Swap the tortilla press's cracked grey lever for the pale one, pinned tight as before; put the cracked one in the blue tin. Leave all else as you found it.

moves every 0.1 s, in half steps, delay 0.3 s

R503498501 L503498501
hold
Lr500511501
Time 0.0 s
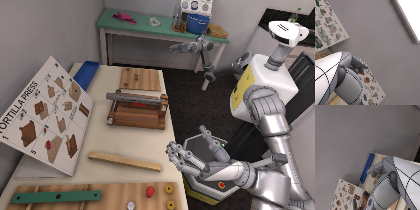C543 R553605499445491417421537549103t509490633i525612635m507613635r489613631e646671550 L536586314440489579580499560104t509510633i525388635m506387635r489387631e653647289

Lr499545493
Li501500500r499563468
Lr500552443
Lr500523450
Lr501504474
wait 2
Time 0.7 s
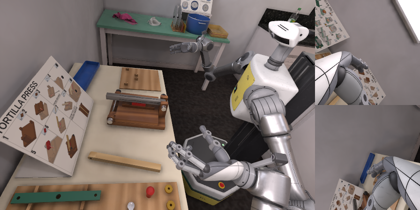C543 R553605499445491417421537549103t509490633i525612635m507613635r489613631e646671550 L536586314440489579580499560104t509510633i526388635m506387635r488456586e653647288

hold
Rr500489501
Rr499455493
Ri501500500r499437468
Rr500448443
Rr500477450
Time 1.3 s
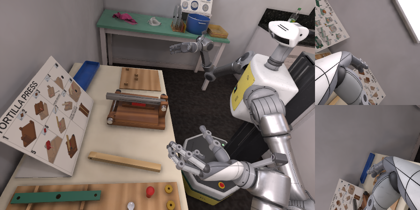C543 R553605499445491417421537549103t509490633i525612635m507613635r489605632e646671550 L536586314440489579580499560104t509510633i526388635m506387635r489457572e653647288

Rr501496474
hold
hold
R503496501 L503494501
R503484501e502486499 L503482501e500486500
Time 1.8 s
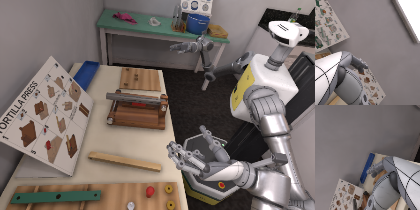C543 R553605499445491417421537549103t509490633i526612635m507613635r489543572e646671550 L536586314440489579580499560104t509510633i526388635m506387635r489457572e653647289

R503468501e502470499 L504468502e500470500
R504456502e500458500 L504454502e500456500
R504448502e493452504 L503446501e498448494
R501446502e492450505 L503446501e497448495
R501452502e497454502 L501452502e499456498
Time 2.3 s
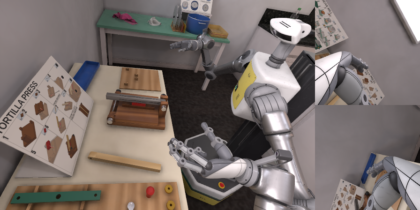C543 R553599499445491417421537549103t509490633i526612635m507613635r489543572e646666550 L537580314440489579580499560104t509510633i526388635m506387635r489457572e653642288

R503458501e502458499 L501456502e498458501
R503456501e502458499 L504456502e500458500
R503454501e500456500 L506454501e500456500
R504454502e500456500 L503452501e500454500
R504456502e502458499 L503454501e499456498
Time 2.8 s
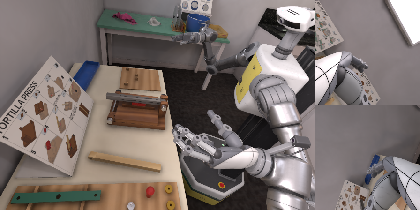C543 R553588499445491417421537549103t509490633i526612635m507613635r489543572e645656551 L536569314440489579580499560104t509510633i526388635m506387635r489457572e653632288

R503458501e502458499 L503456501e500458500
R503462501e503462498 L504460502e501462502
R503472501e509470492 L504470502e502470506
R503484501e507484493 Le502484506
hold
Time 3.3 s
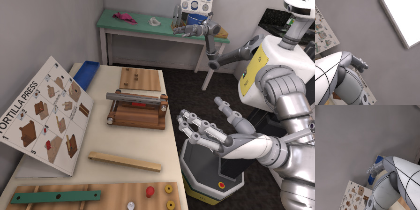C543 R553577499445491417421537549103t509490633i526612635m507613635r489543572e645644551 L536557314440489579580499560104t509510633i526388635m506387635r489457572e653620288

hold
hold
hold
R504498502 L503496501
B501502506
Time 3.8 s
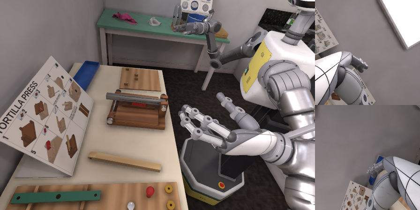C543 R553574499445491417421537549103t509490633i526612635m507613635r489543572e646640550 L537555314440489579580499560104t509510633i526388635m506387635r489457572e654616289

B503505516
B506509529
B508512542
B510516553
B511519562
B512521570
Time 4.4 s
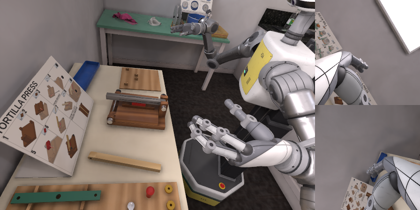C543 R545574487451491413417537542103t509490633i526612635m507613635r489543572e633640545 L542555302434489574575499566104t509510633i526388635m506387635r489457572e661616285

B513523576
B514524578
B514524579
B513523577
B513523574
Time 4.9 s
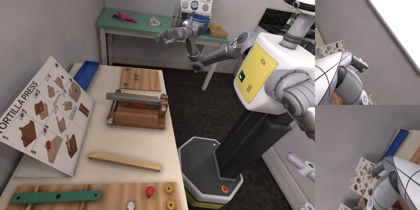C543 R525574450472491404410537523103t509490633i526612635m507613635r489543572e603640529 L565555268419489558558499581104t509510633i526388635m506387635r489457572e681616280

B512521567
B511518559
B509515550
B507511538
B504507525
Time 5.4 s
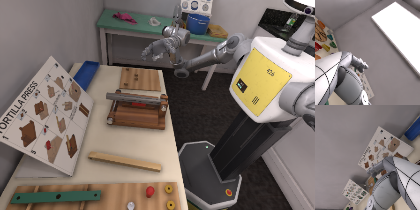C543 R513574401498491400407537498103t509490633i526612635m507613635r489543572e567640498 L600555237407489534535499594104t509510633i526388635m506387635r489457572e709616279

B502503512
hold
hold
hold
hold
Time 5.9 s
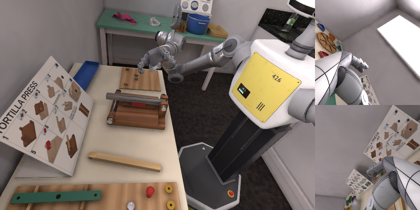C543 R513574383508491401408537489103t509490633i526612635m507613635r489543572e554640482 L615555228404489525525499597104t509510633i526388635m506387635r489457572e722616282

hold
hold
hold
R506512513502498489500t501505501i500497501m500497500 L486514504504502500500t501495501i500503501m500503500
R511528521507494477500t501508501i500493501m500494500 L471532507507506500500t501492501i500507501m500506500
R516540528507492467500t502510500i500490500m500491500 L456546509509508499500t502490500i500510500m500509500
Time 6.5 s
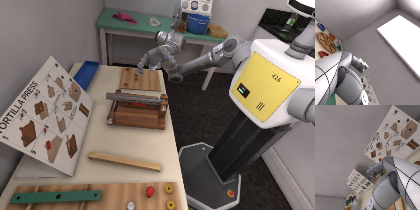C543 R512574383508491401408537489103t509490633i526612635m507613635r489543572e553640482 L615555228404489525525499597104t509510633i526388635m506387635r489457572e722616281

R519544533510492460500t502510500i500490499m500490500 L448554512512510497500t502490500i500510500m500510500
R522552543513492454500t502510500i500491499m500489500 L437564516514512496500t502490500i500509499m500511500
R528560551516490447500t502510500i500491500m500489500 L429572522515514498500t502490500i500509500m500511500
R530562554517490442500t502510500i500491500m500489500e522484545 L421574529517514496500t502490500i500510500m500511500
R530560554519492440500t502510500i500490500m500490500e519482540 L418574536516516495500t502490500i500510500m500510500
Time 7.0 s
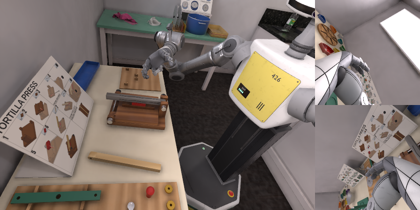C543 R515582388511494401419557488084t511502634i526601635m507603635r489543572e556639488 L606564230405487529530492595084t511498634i526399636m506397635r489457572e718620280

R530560554520494438500t502510500i500489500m500490500 L418570543513516494500t502490500i500511500m500510500
R529558553520496438500t501509500i500490500m500490500 L420566549513518494500t502491500i500511500m500511500
R528556551517496437500t500511499m500494499r501501498 L420562556513518494500t500496500i500503500m500503500r501500499
R526554548515498438500t500498500i500499500m500499500r501500499 L418558562512518492500t502478495i499511498m500511497r501500497
R522554545514500436500t500498500i500499500m500498500 L420554568510520494500t500501500i500502500m500502500r500499500
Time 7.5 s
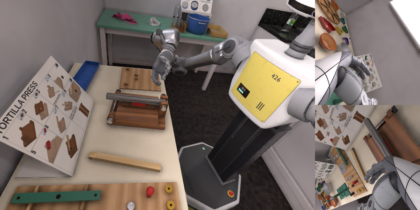C543 R523600403516503401465594497049t513519634i526583635m506584635r489543572e564634502 L583585239410485541544477587049t513481634i526417636m506416635r489457572e705629276

R519552545514502436500t500504500i500496500m500497500e520498516 L423550573508520495500t500502501m500501501r500500501
R519552540511502436500t502525495i499488498m500489497r500501498e521488525 L426546578507520493500
R516552537510504437500t500501500i500501500m501500500r499500500e522476534 L430542583506520494500
R514550536508506438500t499493501i500504500m500503501r500500501e522484527 L433538585506522494500
R512548537505506437500e520496516 L436536589506522494500
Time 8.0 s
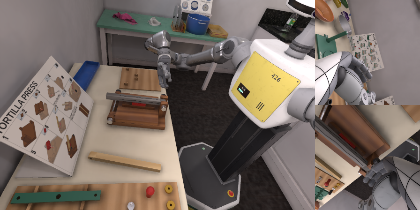C543 R529614415518505402521597509036t514525634i526577635m506578635r490543571e570632509 L561600256418484555557467575037t514475634i526423635m506422635r489457571e692634271

R508548535505508437500e518486524 L439534594503522493500
R507546533505508440500e517484523 L443532596503522493500
R507540529503508448500 L448528600501522494500
R506534525503508456500 L451526602500522493500
R504528521502506463500 L456526606498522494500
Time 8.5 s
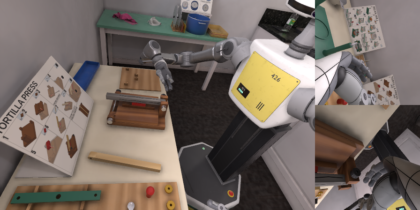C543 R531627425514502401571569512038t514524634i525578635m507579635r490543571e576628516 L544610280430484569569461561037t514476634i526422636m506422636r489457572e676640269

R502522515501504471500 L461524606498524494500
R503512508499502484500 L467524609498524494500
L471522611497524495500
L477522612494524494500
L481520612494524494500
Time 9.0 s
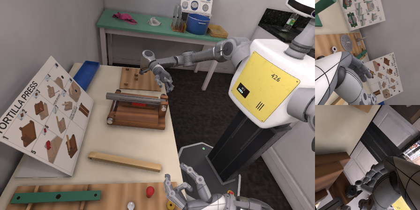C543 R532635430509499400591540508039t514523634i525578635m507579635r490543571e579629515 L531617308445487582578457545037t514476634i526422636m506422636r489457572e658644269

L487522613494524494500e434516523
L494522613492524495500e437516528
L499524614491526496500e439512527
R503498501 L506524613490526495500e441508526
L511524610488526496500
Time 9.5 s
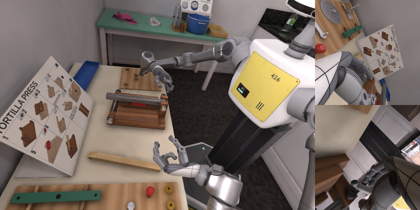C543 R532635430509499400592539508039t514523634i525578635m507579635r490543571e579629515 L526623336461491592583455531037t514476634i526422636m506422636r489457572e645647273

L515524605489524498500
L516522592489522498500
L516520577489518498500
L515516564492514498500
L515514550493512500500
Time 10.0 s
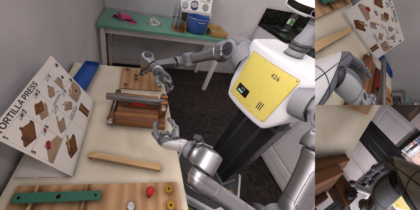C543 R532635430509499400592539508039t514523634i525578635m507579635r490543571e579629516 L528631368485501599588454514037t514476634i526422636m506422636r489457572e628650282

L511506529496508500500
L505500508
hold
hold
hold
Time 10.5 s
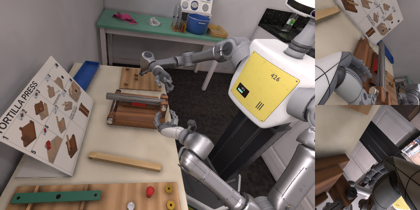C543 R532635431509499400592539508039t514523634i525578635m507579635r490543571e579629516 L531635381495507600588454508037t514476634i526422636m506422636r489457572e623651285

hold
R503496498 L503496498
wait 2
R503498498 L503498498
hold
R503500498t500501500m500499500 L502500499t500498500i500502500m500502500
R500504493t500503500 L500504504t500496499m500503499r500500499
R499508487t501508499i500498500m500497499r500500498 L500506512t501488498i499506499m500506498r500499497
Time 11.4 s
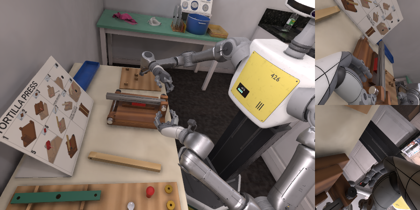C543 R532635430509499400592539508039t514523634i525578635m507579635r490543571e579629516 L532635381495508600588454508037t514476634i526422636m506422636r489457572e622650285

R497512481t500499500i500499500m500499500r499500500 L500510519t500498500i500502500m500502500r500499500
R497514476t500498500 L499514524t499503501i500499500m500499501r500500501
R496514472r500500501 L500514526i500498500e495512525
R496510472 L500510526i500499500e495512525
R500506474t500499500 L502504525e492508521
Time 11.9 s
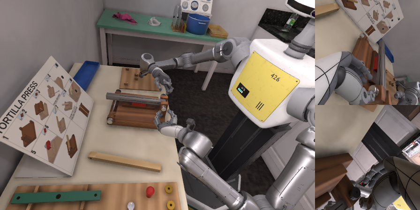C543 R531638427509499400592539508035t514526634i525577635m506577635r489543571e578631513 L531637385495508600588454508029t515471634i525426635m506426635r489456571e622652288

R501502476t500501500m500499500 L502502522t500497500i500501500m500502500e492506517
R502500480t501504500i500496500m500495500 L504500517t501494500i500504500m500505500e493504514
R502498485i500493500 L503498512t501494500i500504500m500505500e495502510
R502498492500502500500t501504500i500497500m500495500 L504498507t501495500i500504500m500506500e494500506
Rt500503500i500496500m500499500 Lt501496500i500505500m500505500e497500502
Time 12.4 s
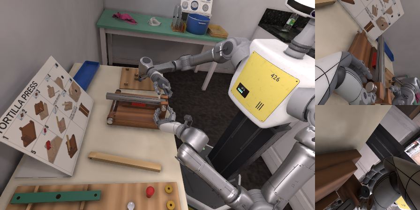C543 R530640420509499400592539508033t515526634i525576635m506575635r489543571e575634509 L531639391495508600588454508028t515471634i525426635m506427636r489457571e620654293

Rt500503500i500497500m500501500 Lt500500499m500501500
Rt500503501m500501500 Lt500495498i500501499m500503498
R503498498501500502500t500507498m500494498r500500499 L502498499501500497500t501485495i499505498m500508496r500500497
R503498498501500513500t501516495i499493498m500489497r500500497 L502498499500500488500t502481495i499506498m500510496
R502498499502500529500t502521493i498491497m500488496 L501498497498500475500t501482495i499507498r500500497
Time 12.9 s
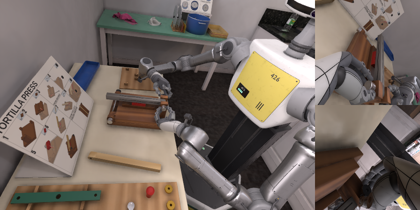C543 R530640419508499400592539507025t515530634i526571635m506574635r489543571e575634509 L531639392495508600588454508020t516467634i526431635m506431636r489457571e620654293

R503496501501500554500t501516495i499493498m500492497r500500497 L501498497499500453500t501482494i499507498m500510496r500500497
R503496501502500574500t501517495i499492498m500490497r500500497 L499498498499500435500t502479492i499508497m500511495r500500497
R504496500504500595500t501520494i499491498m500489497r500500497 L499498498498502416500t502477491i498510497m499512495r500500497
R504496500503500612500t502523492i499490497m500488496r500500497e566498529 L496498498496502401500t502476491m499513495r500499497e405454518
R506496501503500619500t502526491i499489497m499487495r500501497 L496498498496502393500t502476491r500499497
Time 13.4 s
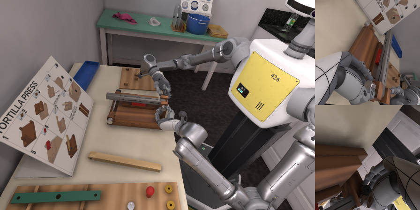C543 R530640419508502400577563507022t516532634i525570635m507571635r489543568e577633511 L531639392497508600574433508017t516465634i526432635m507432635r489456567e616653294

R507496500504500621500t502524492i499490497m499488495r500501497 L499500498495500392500t502475491r500499497
R507496500504500621500t502523492i498492497m499489495r500501497 L499500498495502392500t502475491
R507498500502502622500t502521493m500491496r500501498 L499500498497502391500t502476491m500512495r500499498e426452533
R509498499502502622500t501519494i498493498m500491497 L502502499498502392500t502477492i499509497m500511495e431442518
R507500500501502620500t501519494i499493498r500502499 L502502499497502395500t501479492i499508497r499498499e438442514
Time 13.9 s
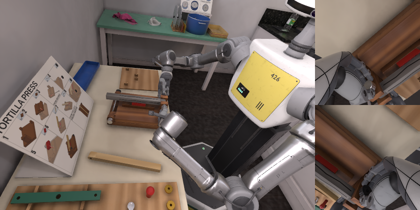C543 R530639419502509400475597508021t515531634i526568635m506570635r489544562e601634518 L530639392506508600483402508016t516465634i525432635m506432635r489455562e590640300

R506502498500502604500t501521493i499492497m500490496 L499502498496502408500t501479493m500510496e450450515
R507502500500504585500t501517495i499493498m500491497e598544419 L502502499498500423500t501480493i498507498e465464515
R506502501500504564500t500506499i499497500m500497499r500499500 L502500499499500443500t501480493i498508498m500511495e476474511
R503502501499504543500t500499500i499500500m499500500r500499501 L501500497500500462500t501479493e484482508
R502502499499502513500i500501500m500501500 L502500499499500491500t501480493
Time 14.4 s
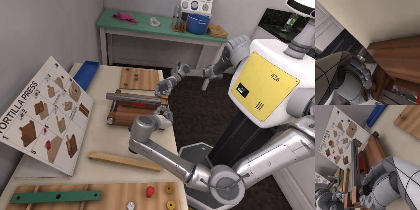C543 R531639419494507400409540508022t516532634i525569635m506571635r489547560e630644508 L530639392511502599418444510016t516465634i526432635m507432635r489453560e578629303

R502500499498502482500t500499500 L503498498499500517500t501482494i499507498m499510496
R503498498500500455500i500501500m500501500e454466570 L503498498501500539500t500487496i499505498m499507497
R502496499501500438500t500498500i500503500m500503500e435466570 L502496499502500556500t500486495m500508496
R500494500502502421500t499495500i500506500m500505500r500499502 L503496498502500570500t501483495i499507498m500509496
R497494499504506402500r500499505 L503496498502500584500t501479492i499509497m500511495
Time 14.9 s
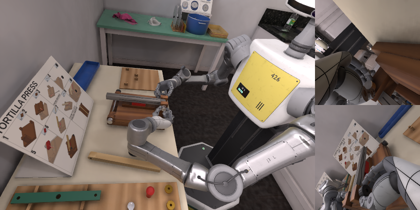C543 R531639419491506401404527510026t515529634i525571635m506572636r489546561e639648499 L530640392511501599411455510016t516465634i526432635m506432635r488453560e575625303

R496496500504506391500i500503500r500498507 L503496498502500596500t502476491i498511497m500513495
R496496500500504384500r500499506 L505498497502500603500t502475491
R498502501496500379500m500502500r500499504e355466514 L505498497501500606500t502476491
R499502498492500377500r500500503 L505498497502500608500t502475491
R499500498491498378500 L505498497502500608500t501476492
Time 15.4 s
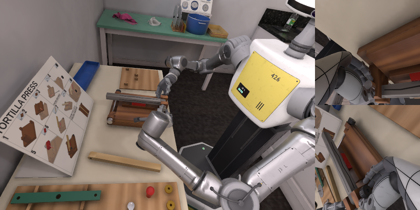C543 R531639419497513401464592513035t514525634i525577635m507576636r489544568e606637517 L530639392507507599473404509016t516465634i526433635m507432635r488453560e582624287

R499500498492496379500 L505498497502498608500t501478492i499509497m499512495
R499500498492496387500t500503500i500497500m500496499e426508462 L506498498502498600500t501479492i499508497m499511495
R501500497494498402500t501505500i500496500m500494499 L506500498503498586500t501480493
R501500497495498422500i500496500m500495500 L506500498503500567500t501481494i498507498m500510496
R501500497496498446500t501504500i500496500m500496500 L503500498502500548500t501479493i498508497m500511495
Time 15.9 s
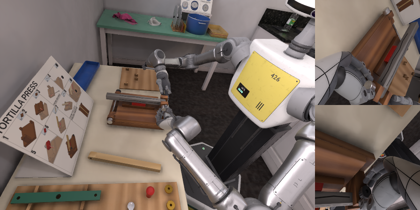C543 R530640420507505400565575508035t514525634i525577635m507576635r489544571e581634512 L530639392499510600563423508016t516465634i526433635m506432635r488453560e599631277

R501500497497500473500t501503500i500496500m500496500 L503500498502498525500t501478492i498509497
R502498496499500503500i500499500m500498500 L503500498501498497500t501479492
R503496498500500533500t501512497i499496499m499494498r500500498 L502498499499500469500t501481494i499508498m500510496
R503496498501500561500t502522493i499491497m499489495r500500497 L499498498499500446500t500485495i499506498m500509496
R503496498502500584500t502525491i499489496m499487494r500500497 L499498498499500427500t500483495i499507498
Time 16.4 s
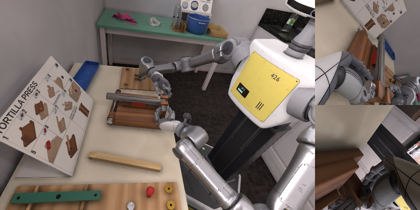C543 R530640420508500400589544508025t515530634i525571635m507571636r489544571e576636508 L531639392496508600586449508016t516465634i525432635m506432635r488453560e607636276

R504494500502500603500t502525491i499488496m500485494r500500497e551496527 L499498498498500408500t500481494i499508498m500510496
R506494501503500617500t502525491i499490497r500500497 L497498499497500395500t501478492i498509497m500511495
R507496500504502621500t502524492r500500497 L497500499495500392500t501477492
R507496500504502621500t502525491r500500497e615528505 L497500499495502392500t501479492i498508497
R507498500504500621500t502525492r500501497 L499500498498502392500t501479493i499507498
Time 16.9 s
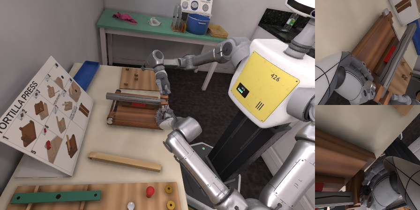C543 R530639419506505400542590507021t516532634i526568634m507571635r489544567e583634513 L530639392501509600542410508016t516465634i526433635m507432635r488453560e596630277

R507498500502500622500t502523492i498492498m499487495r500501497 L500502500498500392500t501479493
R509500499502502622500t501522492i498493498 L500502500498500392500t501478492i498508497
R507502500502502615500t501520493i498494498m499489495r500501498 L500502500498502400500t501479493
R507502500501502599500t501519494m500489496e619542415 L500502500499502413500t501479493
R506504501500504578500t500510497i500496499m500494498 L502502499498502430500t501478492
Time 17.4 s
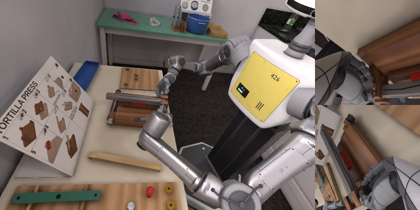C543 R531639419497509400430571508021t516532634i526568635m507570635r489545562e621644510 L530639392509504600441420509016t516465634i526433635m507432635r488453560e578623292

R504504500498504556500t500501500i500499500m500499500r500499501 L503500501499500451500t501477492i499509497m499512495
R503504501498504534500t500499500i501500500m500500499 L503500501499500469500t501477491i499510497
Ri500501500m500501500 Lt501476491
Rt500500499 Lt500483494i498507498m500509496
Rt500500499i499501500m500501500 Lt500485495i498506498
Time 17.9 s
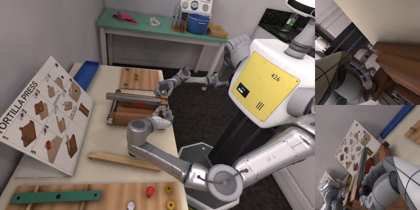C543 R531639420491506401402515510024t515530634i526570635m506572636r489545562e641652492 L530640392510499599407464510016t516465634i526432635m506432635r488453560e574625304

Rt499496500i499504500m500504500 Lt500485495
Rt499494501i499507500m500505500r500499504 Lt500483495i499507498
Ri500506500r500499506 Lt500483494
R502498499500500493500t500498500i500502500r500499506 L503498498500500507500t500483494
R502498499500500481500r500500505 L502498499500500519500t500483494
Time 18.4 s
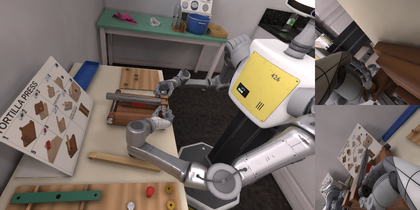C543 R531639420490505401402514510030t515527634i525573635m507575636r489544562e642653490 L530640392511499599407466510017t516465634i525432635m506432635r488453560e574625304

R503496498500498462500 L502498499501500535500t500483494
R503494498502500440500r500500502e436458589 L503496498500500552500t499483495
R500494500504502421500 L503496498501500568500t500482494i499508498m500510496
R497496499504504405500r500500501 L503496498502500584500t500479493i498509498m500511496
R497494499503506394500 L503496498502500596500t500475491i498511497m500513495
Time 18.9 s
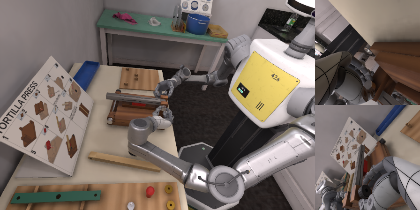C543 R531639419493507401409540509036t514524634i525577635m507577636r489543570e635647503 L530640392510502599417444510017t516465634i526432635m506432635r488453560e575623299

R496496500502504385500 L503496498502500603500t501475491
R497500499498502378500 L505498497503500605500t500476491i499510496
R497502499492500377500e367476500 L505498497503500605500t500478492i498509497m500511495
R497500499491498378500 L505498497501500606500t500479492i498508497
R499500498492498379500 L505498497501500606500t500479493i498507498m500510496
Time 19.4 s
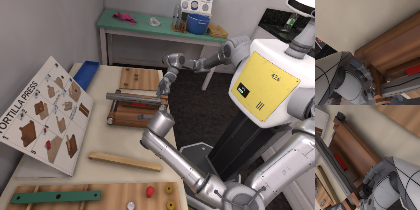C543 R531639419499512401481597513036t514524634i525577635m507577636r489543571e601637516 L530639392506508599489401509016t516465634i526433635m506433635r488453560e584623284

R498500497492498384500t500501501i500499501m500497500 L506498498504498602500t500479493
R500500496494496397500t501504501i500497501m500494500e444514460 L506500498503498590500t500479493
R501500497495498418500t501505500i500496500 L506500498501498573500t500479493i499508497
R502500496496498441500t501506500i500494500m500494500 L503500498502500551500t499480493
R502500496497498466500t500503499i500498499m500498499 L503500498502500529500t499481494
